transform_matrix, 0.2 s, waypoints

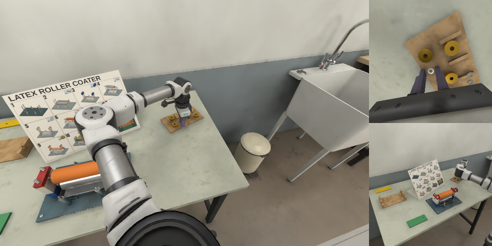R 790 -158 20, 1 0 -100, 100 4 1, 24. Base. Head -15 45. Camera 248 -21 579, 68 -19 -71, -27 -96 0
matrix: -0.045 0.999 0.007 0.790 0.999 0.045 0.001 -0.158 0.000 0.007 -1.000 0.020; gripper: 0.024
base: 0.000 0.000 0.000
head: -0.268 0.788

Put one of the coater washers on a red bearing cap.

matrix: -0.045 0.999 0.007 0.790 0.999 0.045 -0.001 -0.158 -0.001 0.007 -1.000 0.018; gripper: 0.011
